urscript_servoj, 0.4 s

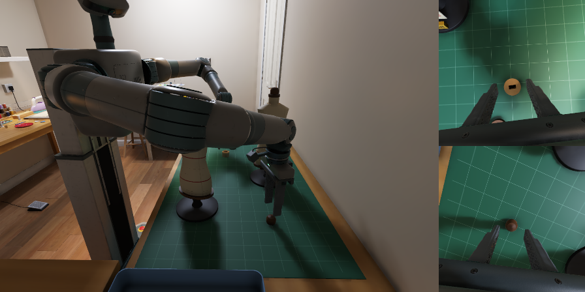R joints 88 33 -106 89 -92 73 -143, 654 -196 68, 0 -1 -100, -34 94 -1, 54. L joints 95 67 -123 126 -100 49 -20, 449 297 55, 6 -29 -96, -98 -19 0, 62. Torso joints 698. Base. Camera 563 -780 528, -13 91 -40, 99 13 -2
servoj([1.5365, 0.5749, -1.8518, 1.5601, -1.6066, 1.2720, -2.4901]) # right
rq_move(148) # right
servoj([1.6569, 1.1755, -2.1553, 2.2058, -1.7507, 0.8638, -0.3560]) # left
rq_move(132) # left
set_torso([0.698])
set_base([0.000, 0.000, 0.0000])

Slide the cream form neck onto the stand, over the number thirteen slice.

servoj([1.5706, 1.1469, -2.1623, 2.1611, -1.8242, 0.7989, -0.3307]) # left
set_base([0.000, 0.000, -0.0003])
